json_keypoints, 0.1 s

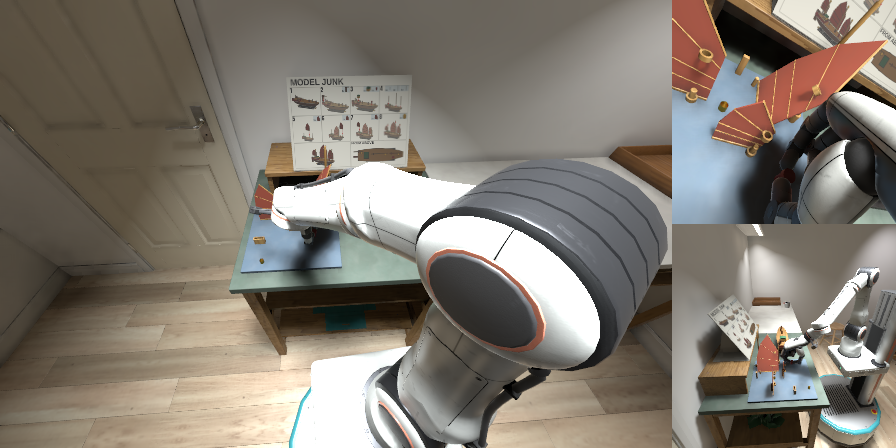R 538 144 49, 4 -1 -100, 91 -41 4, 3, tips 25 48 154, 26 81 157, 9 64 89, -14 61 79, -31 58 73. Base. Head -8 47. Camera 20 146 648, 67 -10 -73, -14 -99 0
{"arm": {"points": [533.8, 145.2, 168.8, 527.7, 148.4, 48.4, 548.9, 138.9, 49.3], "thumb": [24.6, 48.0, 154.2], "index": [25.7, 81.1, 156.6], "middle": [9.3, 64.2, 89.0], "ring": [-14.3, 60.7, 79.4], "little": [-30.8, 58.2, 73.2]}, "base": [0.0, 0.0, 0.000], "head": [-0.140, 0.822]}

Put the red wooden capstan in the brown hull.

{"arm": {"points": [533.5, 145.2, 172.9, 528.8, 147.8, 52.6, 547.3, 139.5, 53.4], "thumb": [25.3, 52.9, 152.0], "index": [26.6, 76.5, 154.0], "middle": [9.4, 64.2, 88.9], "ring": [-14.8, 60.5, 79.1], "little": [-30.4, 58.7, 73.3]}, "base": [0.0, -0.2, 0.000]}
